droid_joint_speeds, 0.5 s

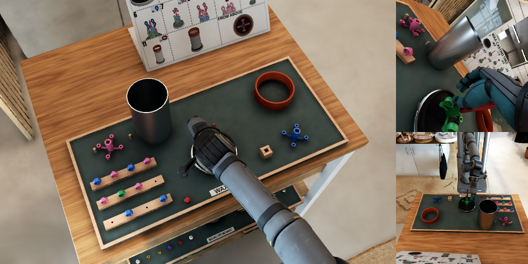R joints -14 -6 -5 111 -28 35 26, 510 25 104, 10 -17 -98, 99 -4 11, 18, tips 13 26 103, 19 56 105, 6 56 105. Torso joints 424. Base. Camera 103 209 968, 43 -19 -88, -41 -91 -1

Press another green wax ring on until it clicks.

[-0.01, -0.02, -0.01, -0.08, 0.06, 0.09, -0.08, 0.68, 0.000, -0.009, 0.003, 0.000, 0.000, 0.000, 0.000, 0.000, 0.000, 0.000, 0.000, 0.000, 0.000]
